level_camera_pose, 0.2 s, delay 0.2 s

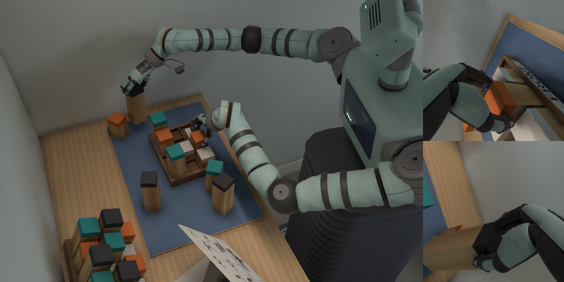R -243 948 1052, -35 93 13, -70 -17 -69, 39, tips 13 12 105, 17 63 105, 3 64 105. L -32 1038 930, -32 94 -14, 43 1 -90, 45, tips 12 -10 104, 18 -68 106, 4 -68 106. Base. Camera 1144, 0 75 66, 100 -1 0
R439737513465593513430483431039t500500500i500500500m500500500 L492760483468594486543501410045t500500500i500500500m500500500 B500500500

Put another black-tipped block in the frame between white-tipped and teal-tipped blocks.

R443718508466593516425484436024t502529492i500481495m500489497 L492752481469594486544502410060t501508500i500493500m499492500
